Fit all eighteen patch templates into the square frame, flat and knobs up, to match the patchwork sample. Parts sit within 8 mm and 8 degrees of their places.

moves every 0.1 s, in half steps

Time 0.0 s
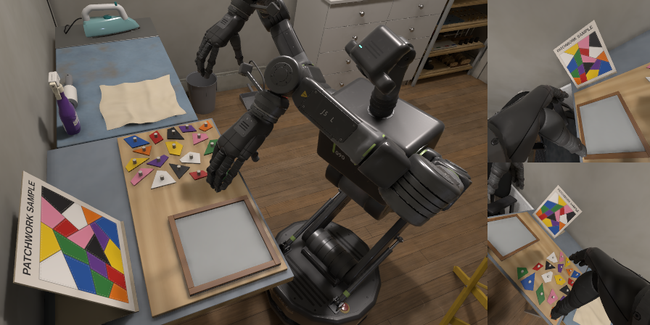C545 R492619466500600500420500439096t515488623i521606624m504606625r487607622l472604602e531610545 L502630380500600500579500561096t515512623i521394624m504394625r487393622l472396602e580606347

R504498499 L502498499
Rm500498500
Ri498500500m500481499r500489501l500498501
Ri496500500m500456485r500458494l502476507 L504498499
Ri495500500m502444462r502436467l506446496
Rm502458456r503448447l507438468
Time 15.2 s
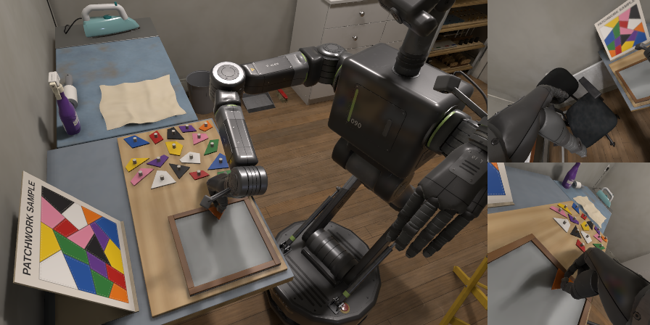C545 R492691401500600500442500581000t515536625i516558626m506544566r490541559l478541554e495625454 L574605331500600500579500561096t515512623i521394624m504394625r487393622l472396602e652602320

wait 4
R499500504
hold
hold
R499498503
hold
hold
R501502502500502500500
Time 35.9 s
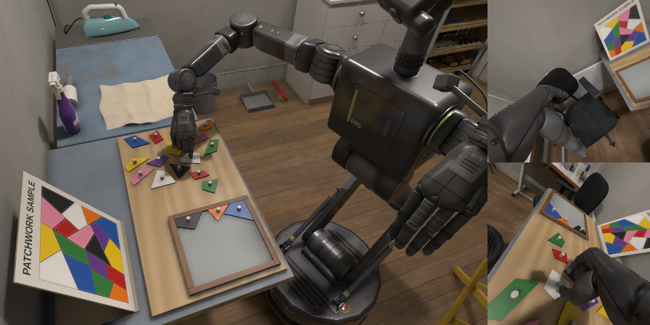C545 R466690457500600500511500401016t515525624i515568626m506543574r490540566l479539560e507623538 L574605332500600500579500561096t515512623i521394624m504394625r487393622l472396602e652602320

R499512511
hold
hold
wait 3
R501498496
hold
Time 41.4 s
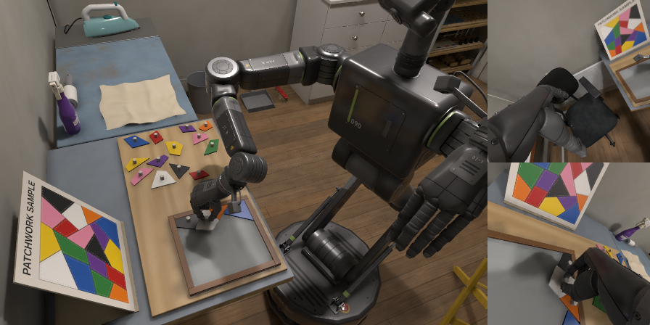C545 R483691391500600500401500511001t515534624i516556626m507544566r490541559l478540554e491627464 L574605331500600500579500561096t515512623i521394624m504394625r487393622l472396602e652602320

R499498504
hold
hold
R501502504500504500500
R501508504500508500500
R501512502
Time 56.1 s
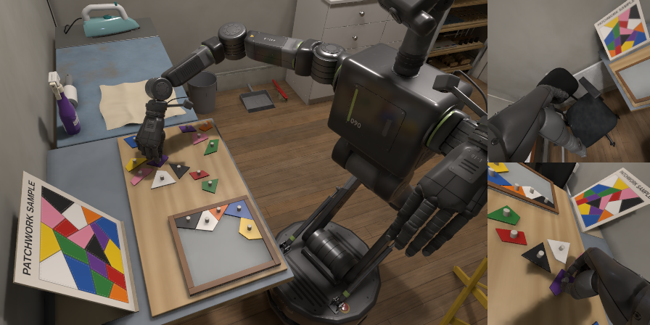C545 R439695452500600500479500402001t515534625i516558627m507543574r490540566l478539560e498628525 L574605331500600500579500561096t515512623i521394624m504394625r487393622l472396602e652602320

R500500500t500507498i501492497m500500498r500500498l501500498
Rt501507497i501493497m500500497r500500497
Rm500500497l501500497
Rt501506498i501494498m500500497r500500497
R502494499m500500497r500500497l500500498
R502486499
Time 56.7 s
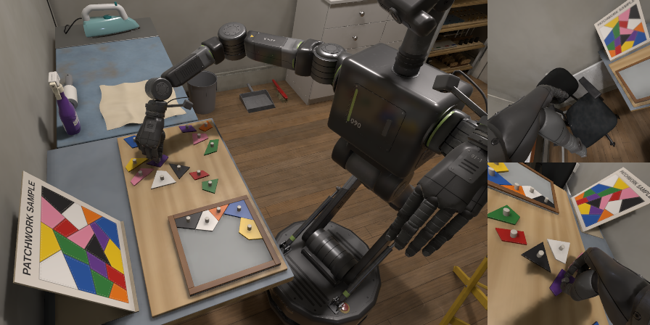C545 R439696452500600500479500402001t515534625i516557626m507543569r490540561l479539556e498628525 L574605331500600500579500561096t515512623i521394624m504394625r487393622l472396602e652602320

R504476499m500500497r500501498l500501498
R505466496500496500500
R515460488500490500500
R528458476500480500500m500501499r499501499l500501499
R551464451500460500500
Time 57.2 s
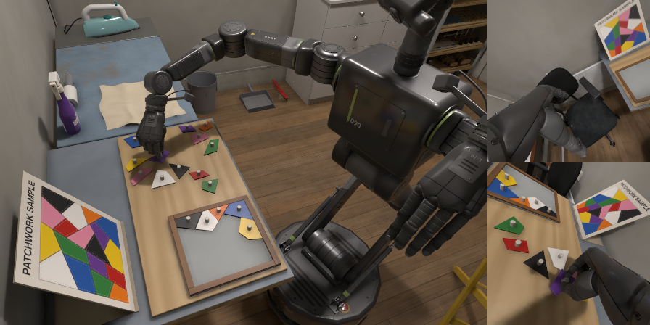C545 R441689450500600500485500401001t515534625i516557626m507544567r490541560l479540554e498626526 L574605331500600500579500561096t515512623i521394624m504394625r487393622l472396602e652602320

R570476427500442500500e481492464
R591486407500428500500
R599494400502420499500
R604496397502418499500
R604498397500416500500e470506407
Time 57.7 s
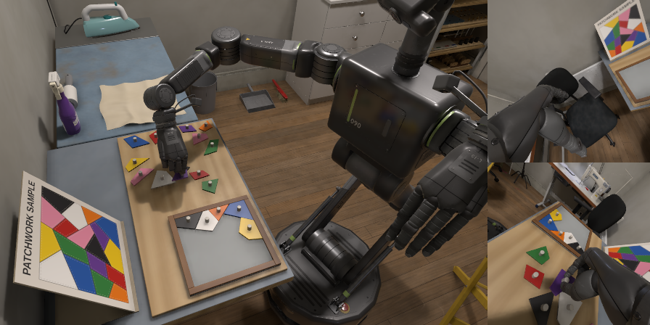C545 R464686428500600501546501411002t515534625i516557626m507544566r490541559l478541554e493626513 L574605331500600500579500561096t515512623i521394624m504394625r487393622l472396602e652602320

R604498397499416498500e472502393
R604498397499416498500e476502381
R604500397500418500500e484508372
R601496400500418500500e494506367
R597500406500422500500e504508365
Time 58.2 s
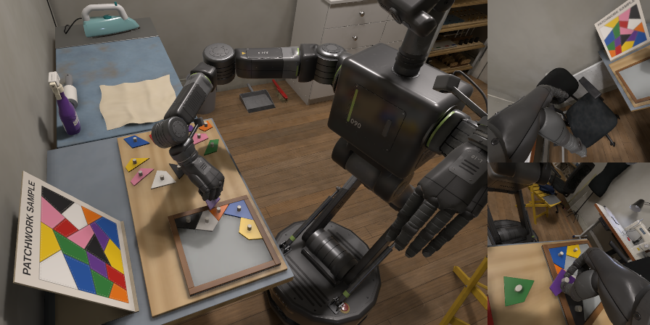C545 R488686404500600500592500460002t515534625i516557626m507544566r490541559l478541554e488627485 L574605331500600500579500561096t515512623i521394624m504394625r487393622l472396602e652602320

R589506414499430498500e513508366
R568510434499448498500
R546516457500464500500
R523522481500482500500
R509524495498492501500
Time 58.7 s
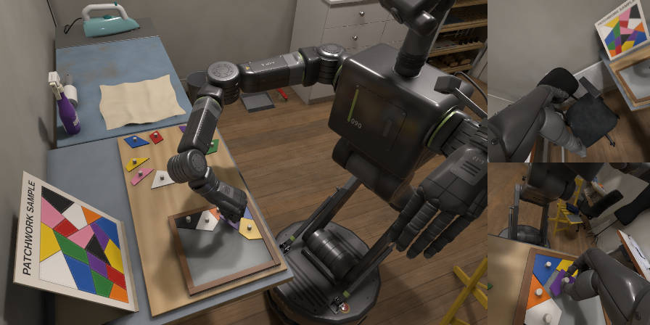C545 R501689392500600501600500493002t515534625i516557626m507544566r490541559l478541554e492629463 L574605331500600500579500561096t515512623i521394624m504394625r487393622l472396602e652602320

hold
R499506503
hold
hold
hold
hold
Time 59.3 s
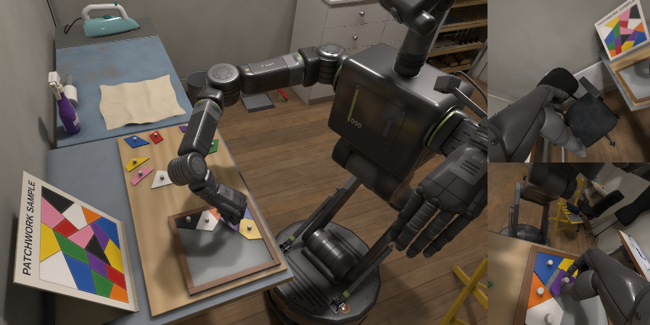C545 R501691391500600500600500494002t515534625i516557626m507544566r490541559l478541554e492631463 L574605331500600500579500561096t515512623i521394624m504394625r487393622l472396602e652602320

hold
R499496504
hold
R499496504
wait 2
R501504504
R502510506
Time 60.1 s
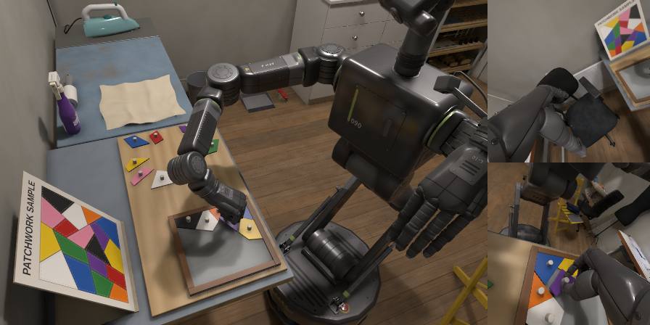C545 R501691392500600500600500494002t515534625i516557626m507544566r490541559l478541554e492631463 L574605331500600500579500561096t515512623i521394624m504394625r487393622l472396602e652602320

R504514505
R501512504
R503508508
R505504513
R505502513
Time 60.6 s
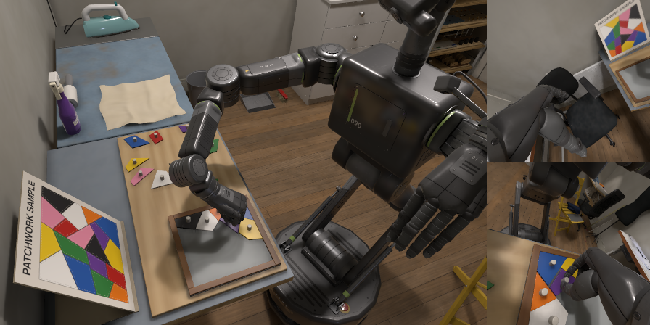C545 R501694393500600500600500494002t515534625i516557626m507544566r490541559l478541554e492632464 L574605331500600500579500561096t515512623i521394624m504394625r487393622l472396602e652602320

R503502508
hold
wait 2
Rt501505499i501496499
R501496502t500502500i500499500
R501494502t500499500i500501500
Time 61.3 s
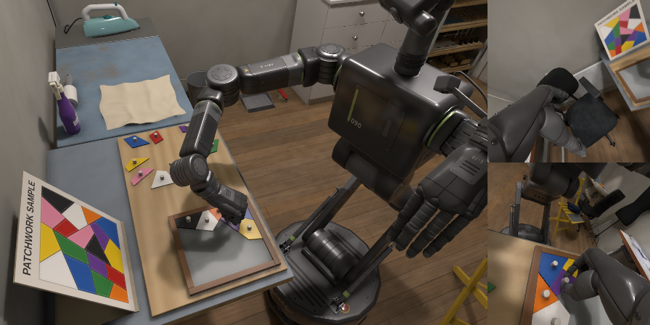C545 R502694394500600500600500494002t515534625i516557626m507544566r490541559l478541554e492632465 L574605331500600500579500561096t515512623i521394624m504394625r487393622l472396602e652602320

R501492502t500499500i500501500
R501486502t500498500i500502500
R500478506t500497500i499502500
R496466518500498500500t500495500i499507500m500500501r500500501l500500501
R490458537500494500500t500493499i499509499m500499503r500500502l500498503e491472529
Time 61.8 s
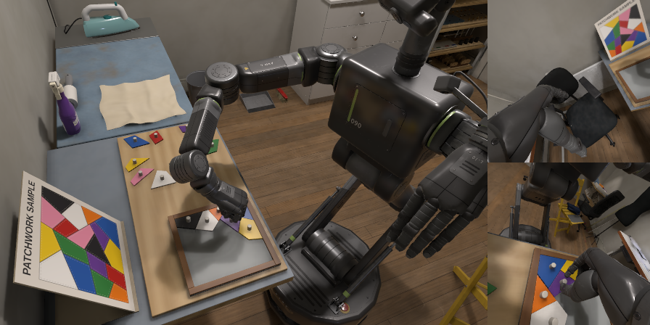C545 R502691394500600500600500494008t515530625i515560626m507544566r490541559l478541554e491631466 L574605331500600500579500561096t515512623i521394624m504394625r487393622l472396602e652602320

R477462567500490500500t500496499m500499505r500500503l500499504e487472549
R469476595500484500500t500498500m499499505r500500503l500500502e487480572
R462490619500482500500m499500505r500500503l501500502e488492589
R458496629500478500500m500500502e493494596
R455496634502478499500m500500502r500500502e499494596
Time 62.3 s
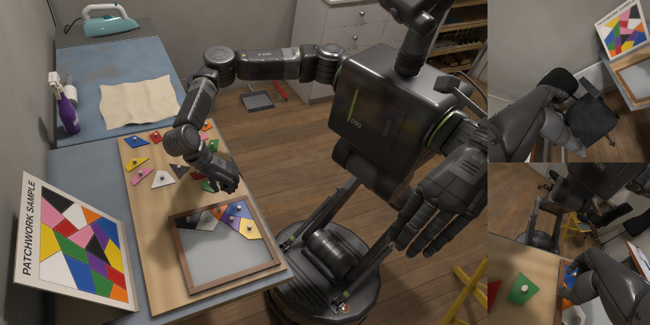C545 R495686413500600499600500505015t515526625i515568625m506543573r490541563l478540558e488627483 L574605331500600500579500561096t515512623i521394624m504394625r487393622l472396602e652602320

R455498634502476499500l500500501e505494594
R456498631500478500500r500500501e510494590
R457500633500478500500r500499501e513494588
R457498633502478499500l501499501e518494585
R457498633503476501500r500499501e521494580
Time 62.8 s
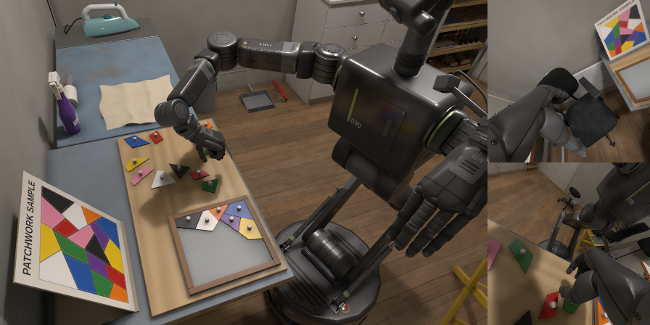C545 R483686447500600499597500525015t515526625i515568625m506543574r490540565l478540559e490625505 L574605331500600500579500561096t515512623i521394624m504394625r487393622l472396602e652602320

R457498633503476501500e524496576
R458500631500478500500e524496570
R460506624502480499500
R462514612502480499500
R470524586503484501500
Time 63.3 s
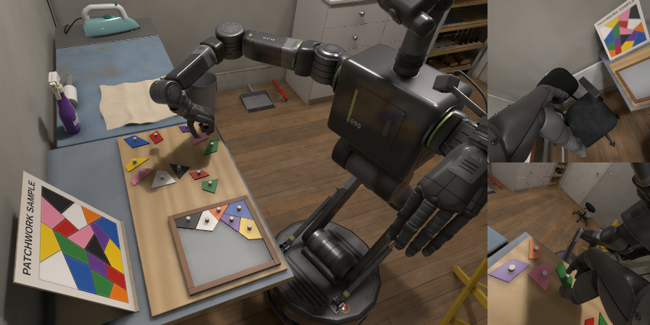C545 R472687476500600500591500541015t515526625i515568625m506543574r490540566l479539560e496625521 L574605331500600500579500561096t515512623i521394624m504394625r487393622l472396602e652602320

R480530560501490502500
R491522530501496502500
hold
hold
R501498497
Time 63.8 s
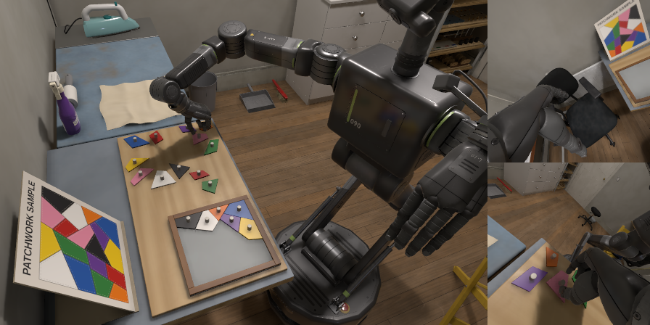C545 R470691485500600500589500546015t515526625i515568625m506543574r490540566l479539560e498626525 L574605331500600500579500561096t515512623i521394624m504394625r487393622l472396602e652602320

hold
hold
hold
R503498497
hold
hold
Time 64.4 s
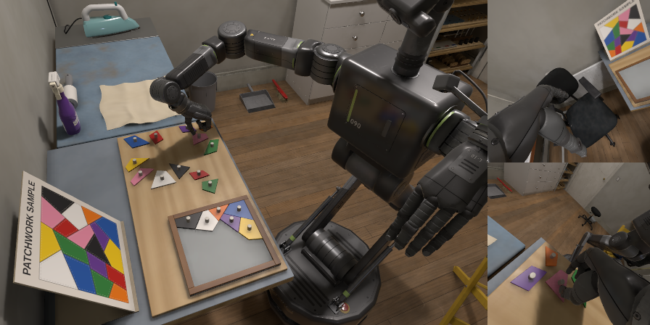C545 R470691484500600500589500545015t515526625i515568625m506543574r490540566l479539560e497626524 L574605331500600500579500561096t515512623i521394624m504394625r487393622l472396602e652602320

hold
R500510500t500504500i500498500
R500520500t500506500i500496500
R500522500t500506500i500496500
R502516499t500505500i500495500
R502508499t500505500i500495500
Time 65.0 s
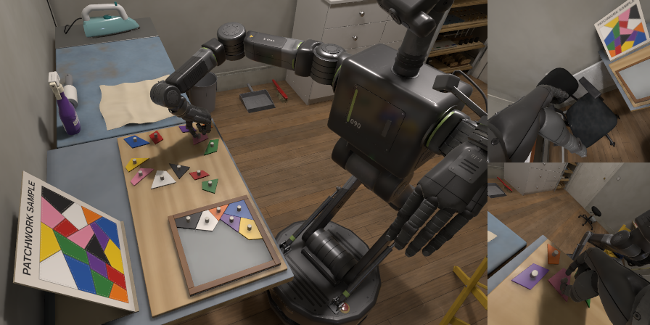C545 R470695484500600500589500546007t515532625i515565625m506543574r490540566l479539560e497627524 L574605331500600500579500561096t515512623i521394624m504394625r487393622l472396602e652602320

Rt500505500i500495500
R502500499t500505500i501495500
Rt500506500i501495500
Rt500503499i500498499
Rt501506497i501494498m500500498r500501498l500501498
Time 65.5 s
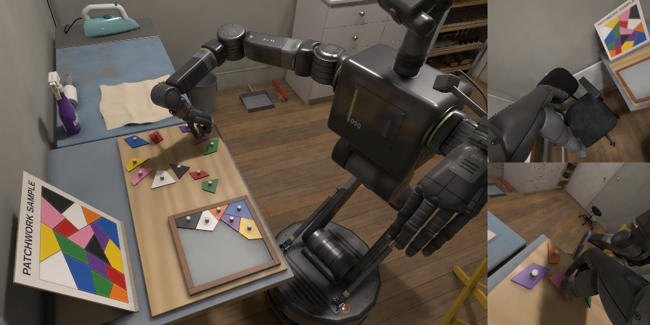C545 R470695484500600500589500545000t515536625i516560626m506543574r490540566l479539560e497627524 L574605331500600500579500561096t515512623i521394624m504394625r487393622l472396602e652602320

R500500500m500500497r500500497l500500497
Rt500508498i501493498
R500494500m500500497r500500497l501500497
R502486499
R501476497m500500497r500500497
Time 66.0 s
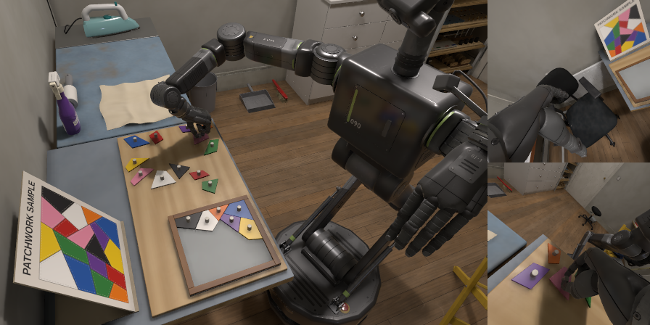C545 R470695484500600500589500546000t515537625i516560625m506543570r490540562l479539556e497627524 L574605331500600500579500561096t515512623i521394624m504394625r487393622l472396602e652602320

R502466495500502500500t501507498m500500497r500501498l500501498
R502460480500510500500
R502458463500520500500e493484486
R501466428500536500500
R500476396500554500500m500501499r500501499
